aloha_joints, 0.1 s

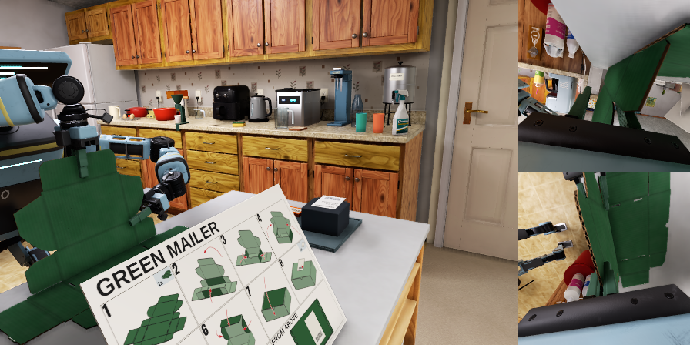R joints 148 2 -93 61 -67 101 148, 556 9 251, 0 0 -100, 100 3 0, 2. L joints 112 51 -94 91 -17 46 -94, 560 120 79, 3 -96 -27, 100 2 3, 44. Torso joints 314. Base. Camera 1443 -475 469, -55 80 -25, 83 56 -3
[1.961, 0.895, -1.637, 1.588, -0.298, 0.804, -1.637, 0.40, 2.591, 0.039, -1.615, 1.057, -1.173, 1.765, 2.589, 0.02, 0.314, 0.000, 0.000, 0.000]

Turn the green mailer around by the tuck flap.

[1.961, 0.895, -1.637, 1.588, -0.298, 0.804, -1.637, 0.43, 2.591, 0.040, -1.615, 1.057, -1.173, 1.765, 2.590, 0.01, 0.314, 0.000, 0.000, 0.000]
